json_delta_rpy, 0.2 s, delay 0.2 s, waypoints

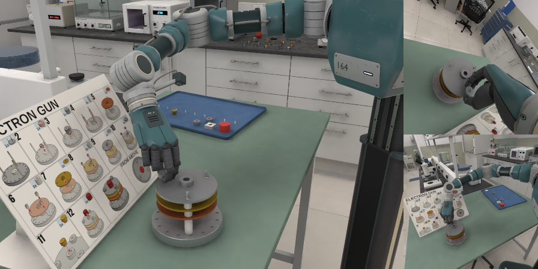R 565 -33 120, 0 0 -100, -7 100 0, 20, tips 15 25 124, 24 59 126, 6 62 126, -10 40 66, -21 39 59. Base. Camera 805 634 523, -40 -82 -41, -90 44 -1

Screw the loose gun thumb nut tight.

{"arm": {"position": {"x": 0.4, "y": -1.5, "z": 0.3}, "rotation": {"roll": -0.1, "pitch": 0.3, "yaw": -34.7}, "grip": 0.02, "thumb": {"thumb_x": 2.2, "thumb_y": 19.0, "thumb_z": -4.1}, "index": {"index_x": -2.0, "index_y": -6.3, "index_z": -3.0}, "middle": {"middle_x": 0.0, "middle_y": -11.3, "middle_z": -3.9}, "ring": {"ring_x": 0.0, "ring_y": 0.0, "ring_z": -3.0}, "little": {"little_x": 0.9, "little_y": 1.2, "little_z": -3.3}}}
